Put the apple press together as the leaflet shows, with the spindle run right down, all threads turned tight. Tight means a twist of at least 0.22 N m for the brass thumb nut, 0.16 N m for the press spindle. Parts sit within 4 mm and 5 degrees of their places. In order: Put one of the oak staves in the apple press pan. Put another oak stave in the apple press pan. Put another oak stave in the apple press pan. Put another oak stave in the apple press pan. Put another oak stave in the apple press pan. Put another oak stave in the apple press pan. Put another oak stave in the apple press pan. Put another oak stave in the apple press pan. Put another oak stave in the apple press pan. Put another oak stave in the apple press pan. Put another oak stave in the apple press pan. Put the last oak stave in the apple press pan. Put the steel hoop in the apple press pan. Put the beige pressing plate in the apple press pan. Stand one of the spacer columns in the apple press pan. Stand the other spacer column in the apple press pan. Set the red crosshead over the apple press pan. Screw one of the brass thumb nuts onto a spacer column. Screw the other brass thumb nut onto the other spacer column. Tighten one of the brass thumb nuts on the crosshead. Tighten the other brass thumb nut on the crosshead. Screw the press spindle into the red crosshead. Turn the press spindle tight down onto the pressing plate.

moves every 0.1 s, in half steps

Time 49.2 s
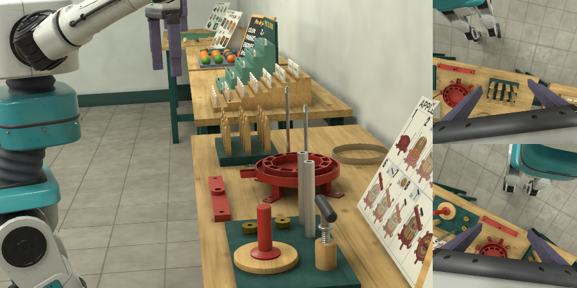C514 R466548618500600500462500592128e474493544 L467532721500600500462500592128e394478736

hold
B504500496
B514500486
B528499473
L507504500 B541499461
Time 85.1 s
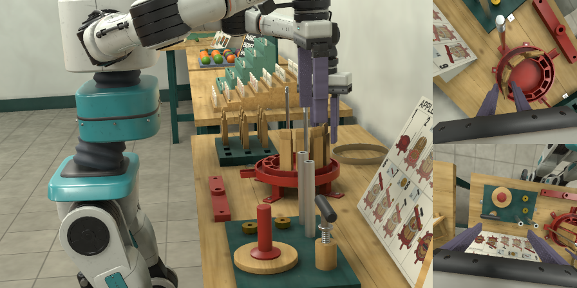C514 R541560537500600500495500600128e475510505 L562600631500600500411500545036e512523686

L500480500
L500458500
L499430503
L497410507
L493398512500498500500
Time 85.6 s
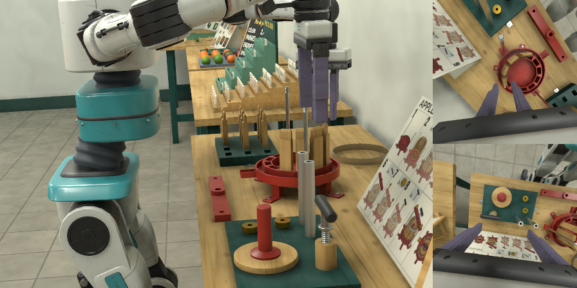C514 R541560537500600500495500600128e475510505 L562582632500600500411500545036e512516688

L489396519500496500500
L482400531500494500500
L474410548501492502500e487444549
L468424564501490502500
L460448577501488502500
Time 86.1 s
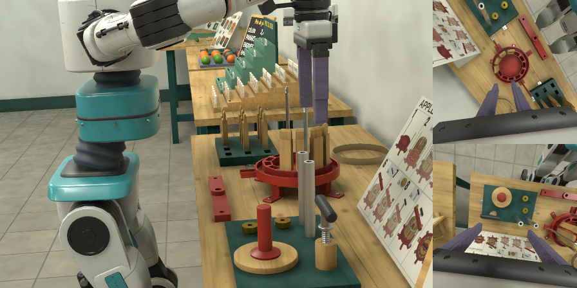C514 R541560537500600500495500600128e475510505 L555558645501600500407501538036e508501701

L453472589501486502500
L450496595499484503500
L449516596499484503500
L451528593501484502500
L452538590501484502500
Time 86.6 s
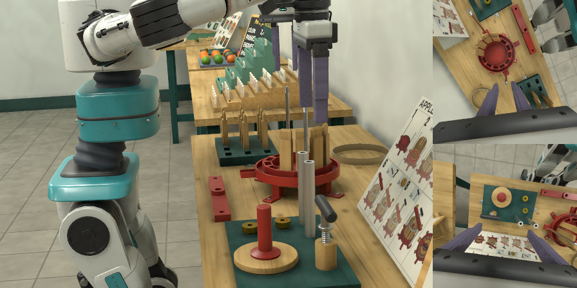C514 R541560538500600500495500600128e475510505 L542559671501600500403501524036e499500730

L453546589499484503500
L453550589499486503500e447524579
L454552586502486503500
L454554583501486502500
L456556582501486502500
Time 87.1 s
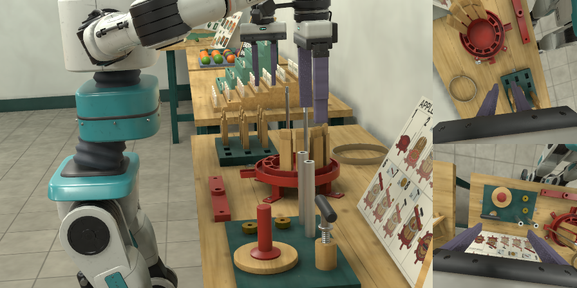C514 R541560537500600500495500600128e475510505 L529574695501600500400501510036e484508752

L457554584501486502500
L459556583501486502500
L458560581501486502500
L461568571500488500500
L468580560500490500500
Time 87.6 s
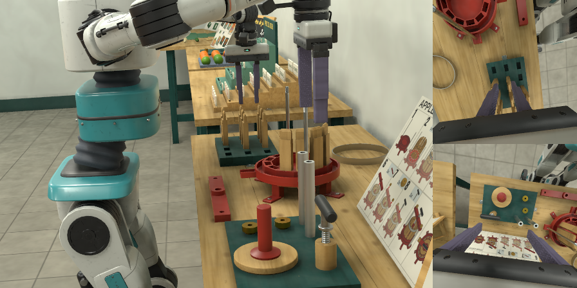C514 R541560538500600500495500600128e475510505 L518591716500600500400500497036e463518766

L477586544501492502500
L488584522e488514503
L496568508
L501546502
L500526500
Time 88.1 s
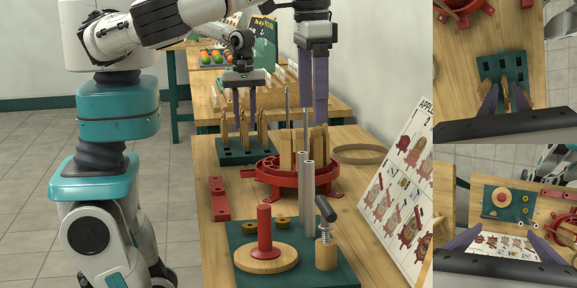C514 R541560537500600500495500600128e475510505 L515609721499600500400499494036e460523767

L500510500
hold
hold
L502498499500500500464
hold
L500500500
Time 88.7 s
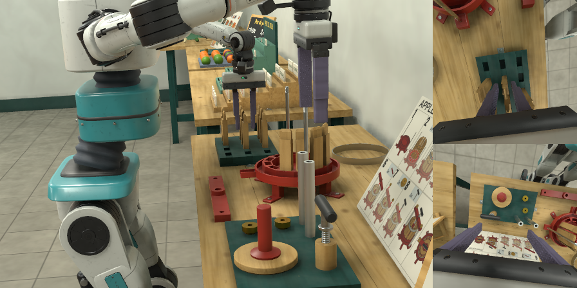C514 R541560537500600500495500600128e475510505 L516610721499600500400499494036e460523767

hold
hold
hold
L500498500
L500486500
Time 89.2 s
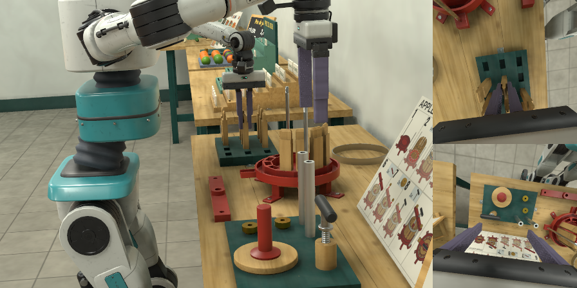C514 R541560537500600500495500600128e475510505 L515610721499600500400499494015e460523767

L501472497
L502456482500496500500
L506444462500494500500
L511448440500490500500
L511460423500486500500
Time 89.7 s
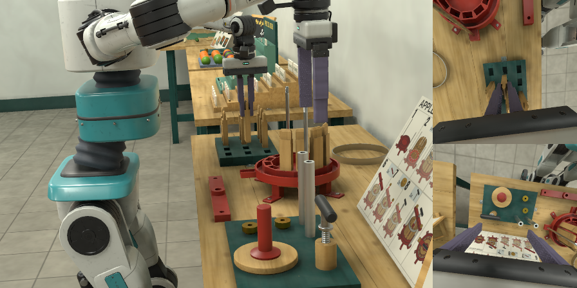C514 R541560537500600500495500600128e475510505 L517598713500600500401500489015e464520765

L514464412500486500500e571476462
L515464404500484500500
L516464398500482500500
L515468396497482499500
L515474396497484499500
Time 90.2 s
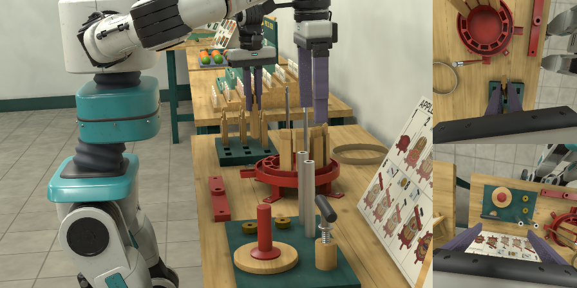C514 R541560537500600500495500600128e475511505 L521588683500600501404500472015e485514751

L517480395499484498500
L517486395500482500500e565482421
L516490394497482499500e558482414
L516496394497484499500
L517502395499484498500
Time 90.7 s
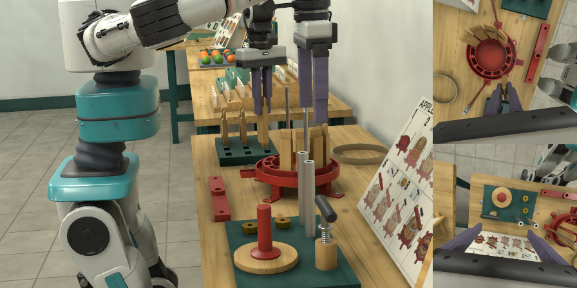C514 R541560537500600500495500600128e475510505 L526585654499600501410500457015e503510728

L516504398499484498500
L515506406499486498500
L514512416499486498500
L513518429499488498500
L509524456
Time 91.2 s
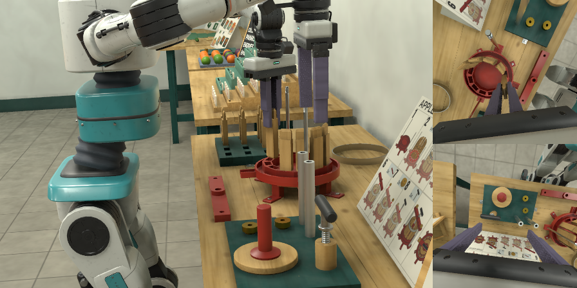C514 R541560537500600500495500600128e475510505 L529588632499600501416500446015e511512703

L504526481497498499500
L501516497
hold
L500500500
hold
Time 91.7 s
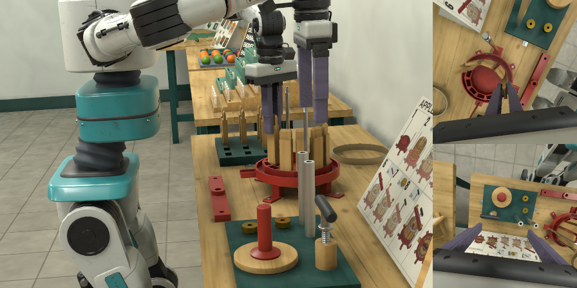C514 R541560537500600500495500600128e475510505 L529591629500600500416500445015e511514702

hold
L500506500
L500514500502500499500
L500516500
L500516500
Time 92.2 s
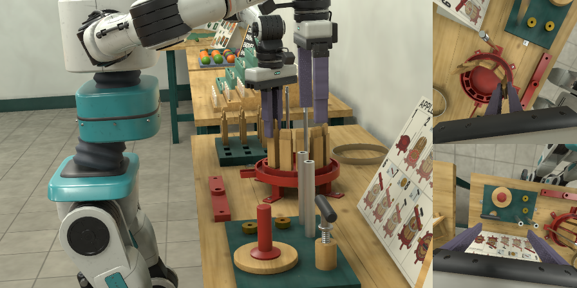C514 R541560537500600500495500600128e475510505 L529594629500600501416500445015e511515701

L500520500
L500524500
L500524500
L500520500
hold
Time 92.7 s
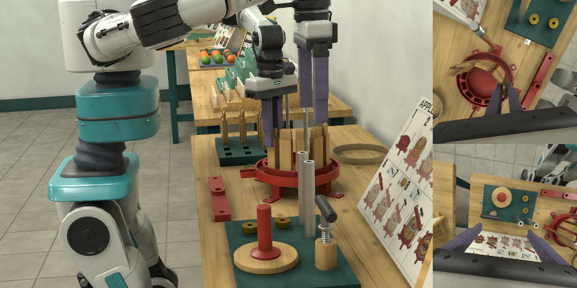C514 R541560537500600500495500600128e475510505 L529600629500600501416500445015e512518701

hold
hold
L500502500500500500521
hold
hold
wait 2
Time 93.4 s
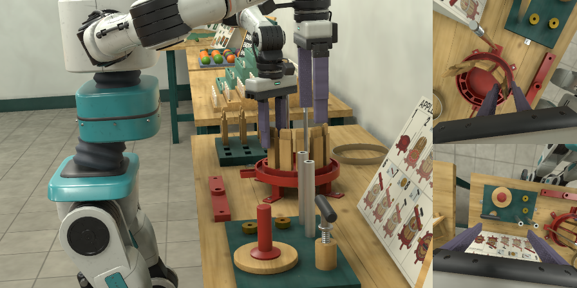C514 R541560537500600500495500600128e475510505 L529600629500600501416500445036e512518701

L500500500
L500494500
L500480500
L501458502
L501434504
L500416514500502500500
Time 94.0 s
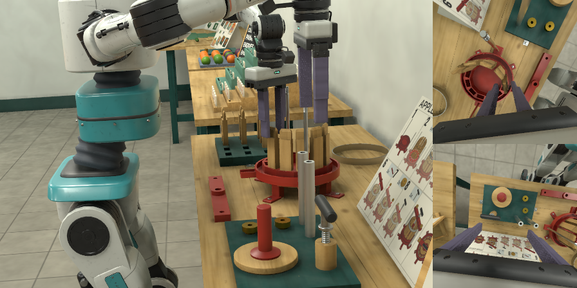C514 R541560537500600500495500600128e475510505 L529591630500600501416501445036e511514702

L500406529500506500500
L500416550500508500500
L502438575500512500500
L503464594501514502500e473482583
L501488603501516502500e468494589
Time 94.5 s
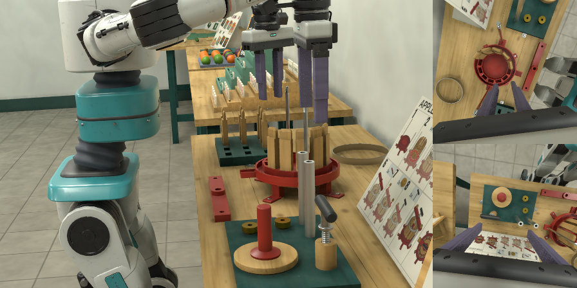C514 R541560537500600500495500600128e475510505 L530572647501600500412501453036e506504718

L499506604501518502500
L500516605501518502500
L500520605501516502500
L502524604501516502500
L501528603501516502500
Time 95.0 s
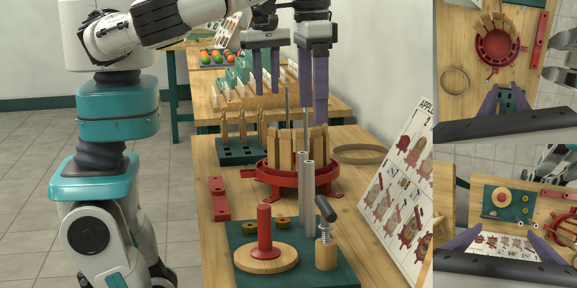C514 R541560537500600500495500600128e475510505 L530576676500600500405500469036e494509742

L500530601502516499500
L500532601502516499500
L503534602501516502500e444518549
L501536600501516502500e446512541
L502538597502516499500
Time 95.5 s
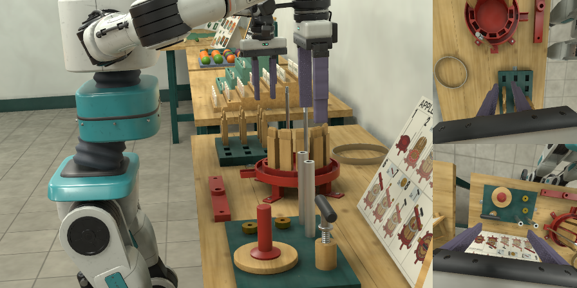C514 R541560537500600500495500600128e475510505 L530585704500600500401500484036e478515758

L501550588502516499500
L500568577500514500500
L500578555500508500500
L502578528502504499500
L501566509
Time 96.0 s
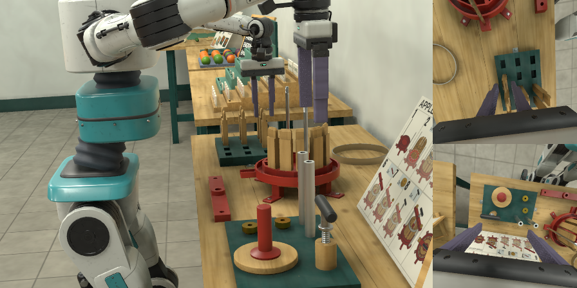C514 R541560538500600500495500600128e475510505 L531604722500600500400500494036e469523763

L500546500
L500526500
L500510500
hold
hold
L500498500500500500464
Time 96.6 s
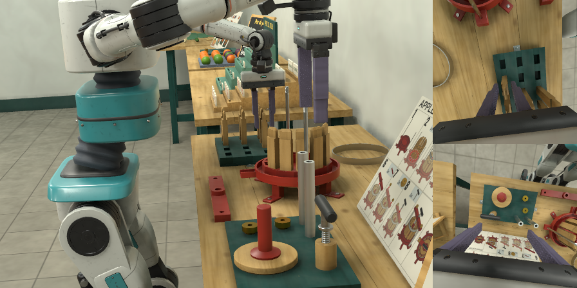C514 R541560537500600500495500600128e475510505 L530610722501600500400501494036e470525763

hold
hold
hold
hold
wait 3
L500498500
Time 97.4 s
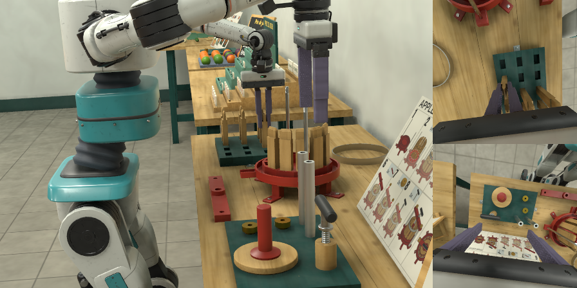C514 R541560537500600500495500600128e475510505 L530610722501600500400501494015e470525763

L500488500
L503474498
L510456486
L520444472
L535448455e544478476
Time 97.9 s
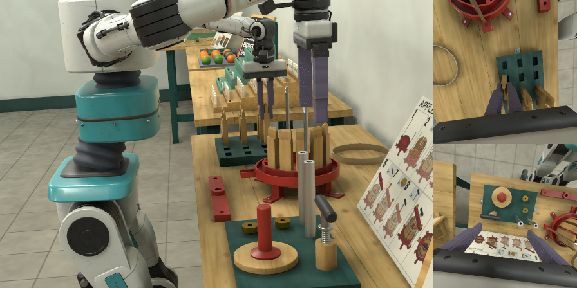C514 R541560538500600500495500600128e475510505 L533601719501600500400501494015e472522762

L544460440e560478460
L552466430
L556464425
L558462418
L555468416
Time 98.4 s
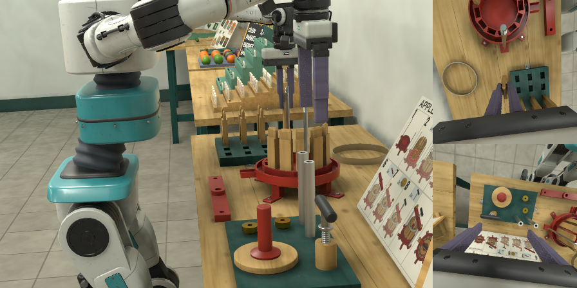C514 R541560538500600500495500600128e475511506 L547591699500600500400500494015e490517747

L551472411
L546478407
L538484402
L533492401
L526498399
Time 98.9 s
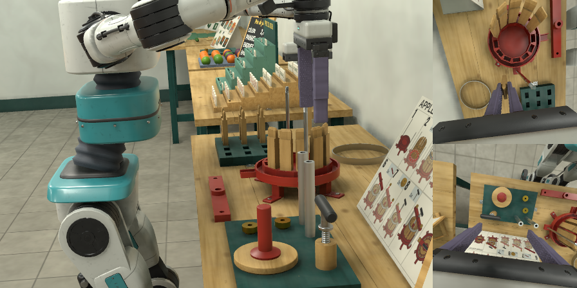C514 R541560537500600500495500600128e475511506 L559585673500600500400500494015e505516725

L521502397
L517504402e524498417
L514506409
L512512420
L510520431
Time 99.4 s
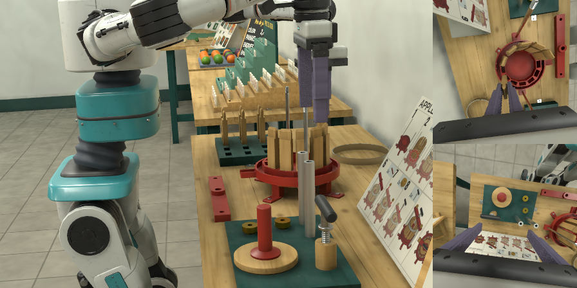C514 R541560537500600500495500600128e475510505 L563587647500600500400500494015e512517701

L507524457
L503524483
L502514496
hold
L500500500
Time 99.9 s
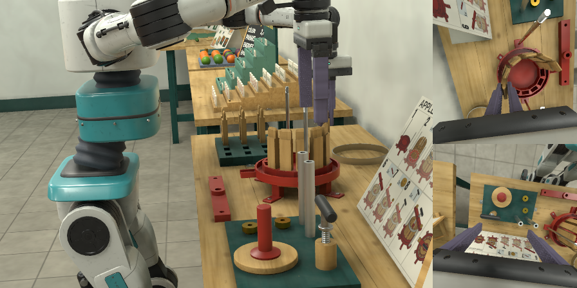C514 R541560537500600500495500600128e475510505 L564591641500600500400500494015e512519695

hold
hold
L500506500
L498512501
L498516501
L501518502
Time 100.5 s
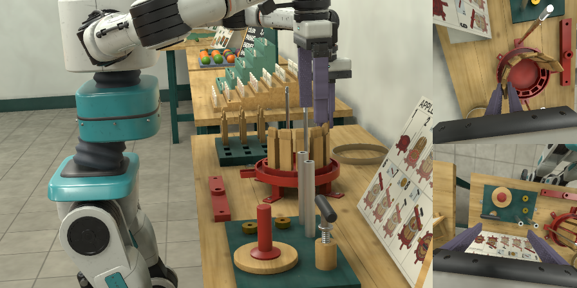C514 R541560537500600500495500600128e475510505 L564594641501600500400501494015e512520695

L500522500499500503500
L500524500
L500522500500500500500
L500518500
L500510500
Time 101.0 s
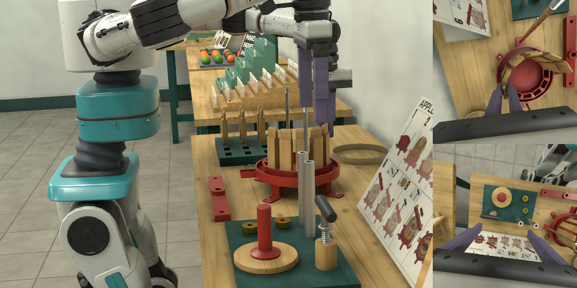C514 R541560537500600500495500600128e475510505 L564600641500600500400500494015e512524694

L500504500
hold
hold
L500502500500500500521
hold
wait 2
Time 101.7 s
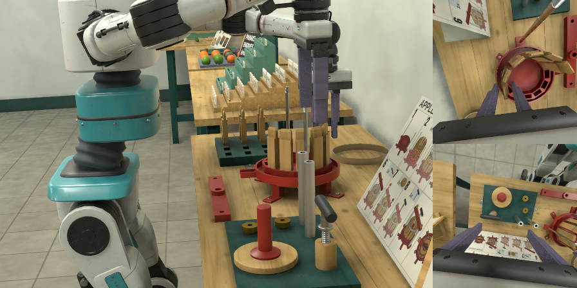C514 R541560537500600500495500600128e475510505 L564600641500600500400500494036e512524694

L500500500
hold
L500494500
L500482500
L500458500
L499432503
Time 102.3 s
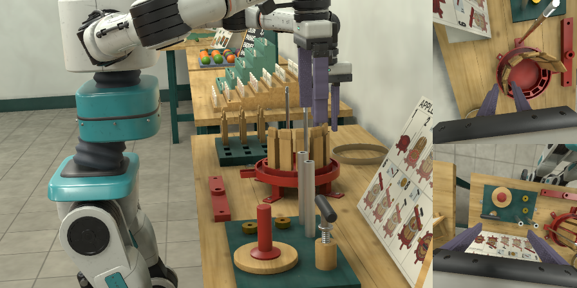C514 R541560537500600500495500600128e475510505 L564593641500600500400500494036e512522695

L494414513
L492406527
L487408542
L483416557
L478428572
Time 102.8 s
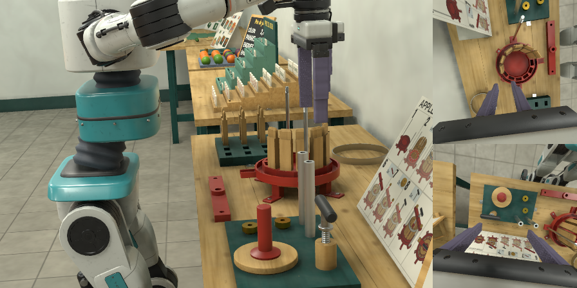C514 R541560537500600500495500600128e475510505 L561569652501600500400501494036e510509705

L475440581
L467456587
L457472591
L451486593
L444498590e450498588
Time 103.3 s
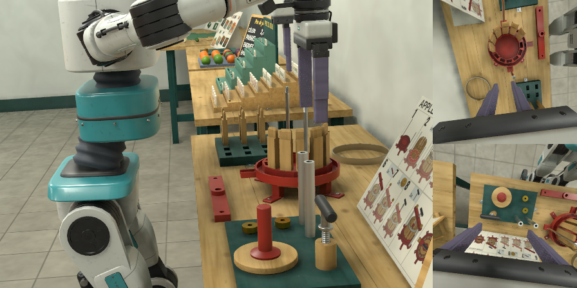C514 R541560537500600500495500600128e475510505 L550560677501600500400501494036e501504729

L441508585
L437516583
L434524582
L432530579
L433534576
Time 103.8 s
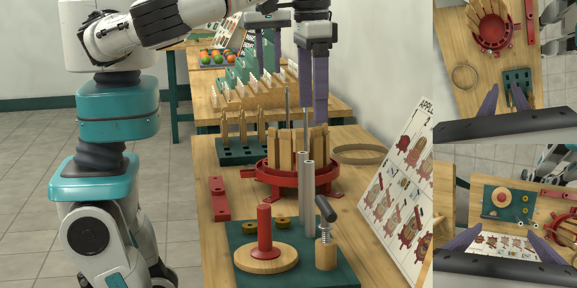C514 R541560538500600500495500600128e475510505 L532565699501600500400501494036e483508752

L432536574
L432536574
L432536574
L433540573
L436544569
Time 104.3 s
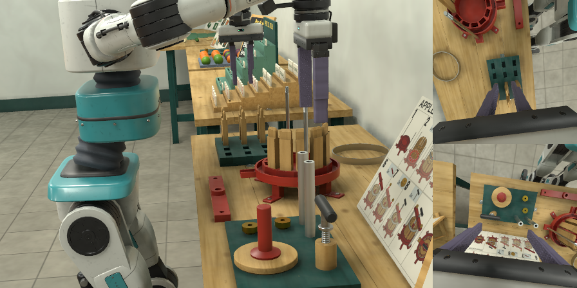C514 R541560537500600500495500600128e475510505 L513576720501600500400500494036e458517767

L439552564
L444564561
L452576551
L465588538
L479590523
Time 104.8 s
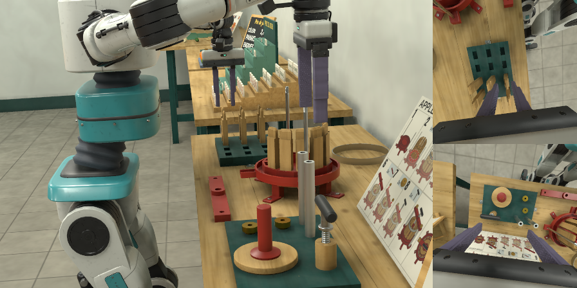C514 R541560537500600500495500600128e475510505 L501597734500600500400500494036e436523771

L491584511
L498568504
L500546500
L500524500
L500508500
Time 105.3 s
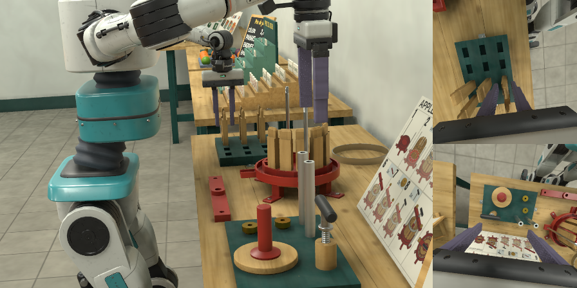C514 R541560537500600500495500600128e475510505 L500610735500600500400500494036e437525771

hold
hold
L500500500500500500464
hold
hold
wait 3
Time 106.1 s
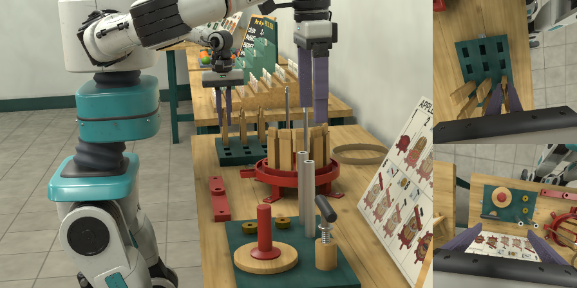C514 R541560537500600500495500600128e475510505 L500610735500600500400500494015e437525771

hold
hold
L500492500
L500482500
L502468492
L506454477
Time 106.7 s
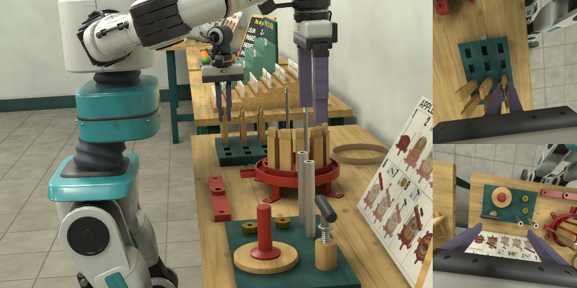C514 R541560538500600500495500600128e475510505 L500606734500600500400500494015e436524771

L513456455
L517470438e557492498
L521480423e575488491
Re497496499 L525484411e590486484
L525486404
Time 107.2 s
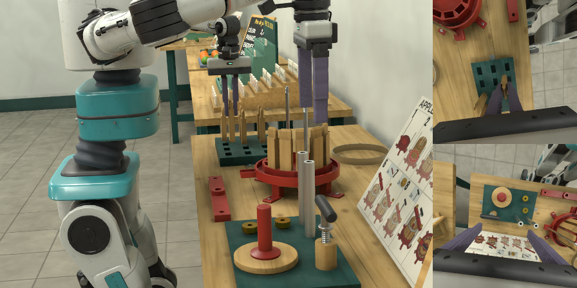C514 R541560537500600500495500600128e475509505 L506598713499600501400500494015e453522769

L529484402
L527486400
L529486402
L529484402e593484438
L527484400e587482433
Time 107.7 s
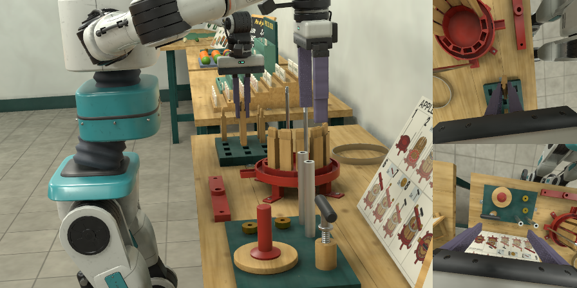C514 R541560538500600500495500600128e475509505 L513593686499600501400499494015e481519756

L527484400e579488428
L529484402e572490424
L529484402e566490415
L527484400e558490414
L526486406
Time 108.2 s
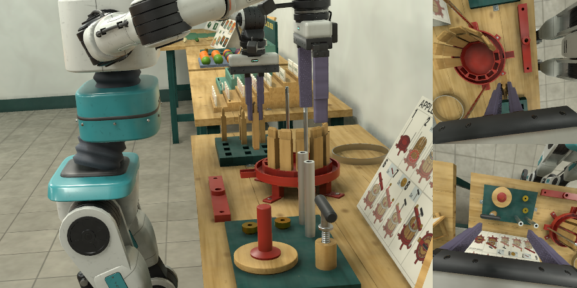C514 R541560537500600500495500600128e475510505 L520590661499600501400499494015e501515732

L525488414
L523492422
L520500429
L515510447
L507520471
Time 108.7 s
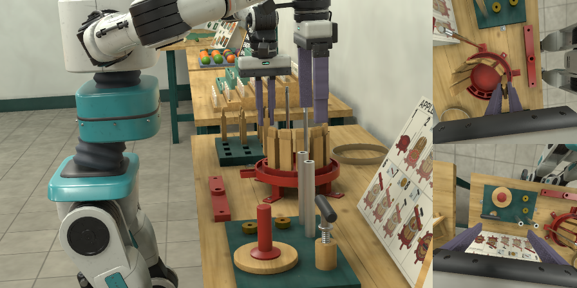C514 R541560537500600500495500600128e475510505 L526589639499600500400499494015e509516713

L503518491
L502508499
L500502500
hold
hold
L501506502
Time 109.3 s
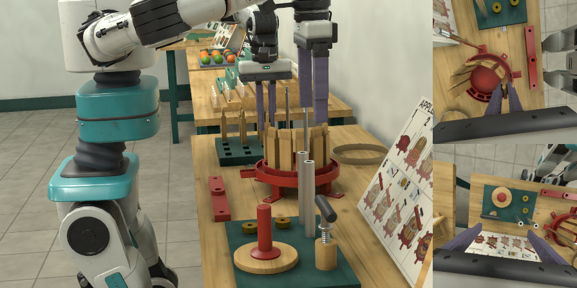C514 R541560537500600500495500600128e475510505 L526591639500600500400500494015e510517712

L501512502
L500516500
L500516500
L500522500
L500526500
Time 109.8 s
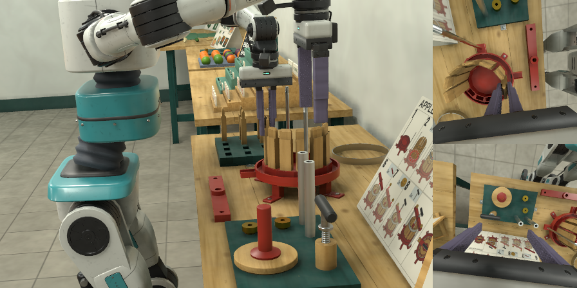C514 R541560537500600500495500600128e475510505 L526596639500600500400500494015e510519712

L500524500
L500518500
L498510501
hold
hold
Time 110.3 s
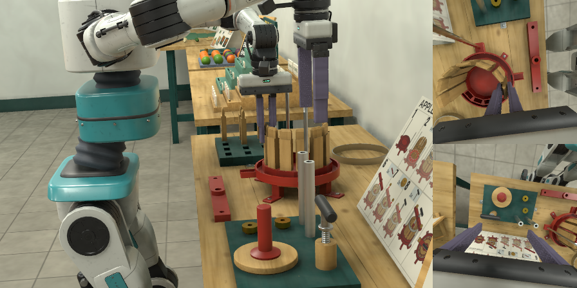C514 R541560537500600500495500600128e475510505 L526600639500600500400500494015e510522712

hold
L500502500500500500521
hold
hold
hold
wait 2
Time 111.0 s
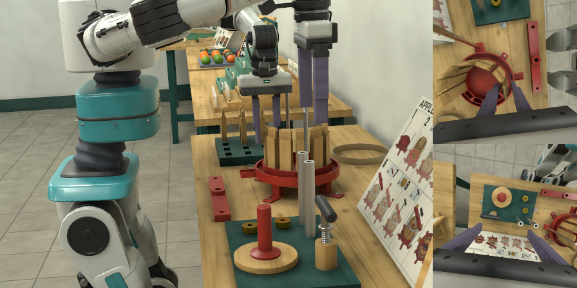C514 R541560537500600500495500600128e475510505 L526600639500600500400500494036e510522712

L500492500
L500482500
L499460503
L499436506
L498424523
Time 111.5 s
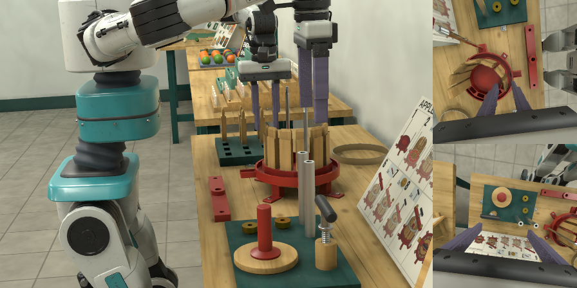C514 R541560537500600500495500600128e475510505 L526589640500600500400500494036e509517713

L494424549
L491440573
L489466592e464480579
L487490600
L486506603
